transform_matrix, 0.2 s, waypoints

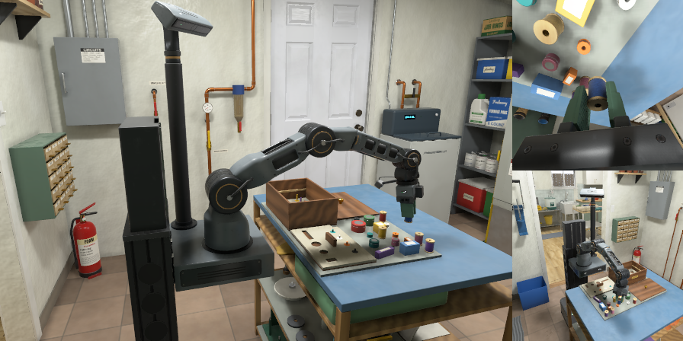R 690 -27 105, 10 -11 -99, 76 65 1, 25. Base. Camera -107 -965 561, 25 93 -26, 96 -26 -1
matrix: -0.642 0.761 0.098 0.690 0.753 0.649 -0.106 -0.027 -0.144 0.006 -0.990 0.105; gripper: 0.025
base: 0.000 0.000 0.000

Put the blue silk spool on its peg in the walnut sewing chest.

matrix: -0.656 0.749 0.091 0.665 0.742 0.662 -0.104 0.000 -0.138 -0.001 -0.990 0.133; gripper: 0.000
